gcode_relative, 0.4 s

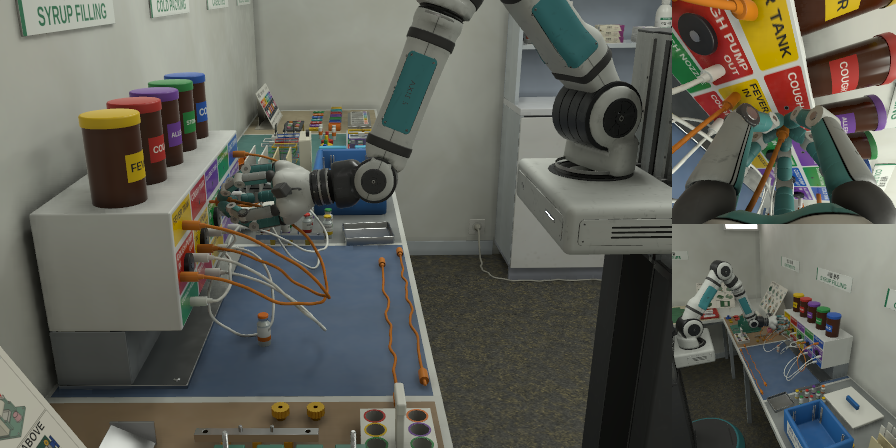R 702 121 1047, 98 -8 -15, -3 -95 32, 8, tips 0 -13 143, 11 -4 143, 7 9 142, -6 10 143, -12 -4 143. Base. Camera 496 1192 1375, 2 -94 -33, -100 -2 -2

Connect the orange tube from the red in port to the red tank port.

G91 G1 X4.0 Y-0.2 Z-0.7 A0.0 B0.0 C0.0 S6.5
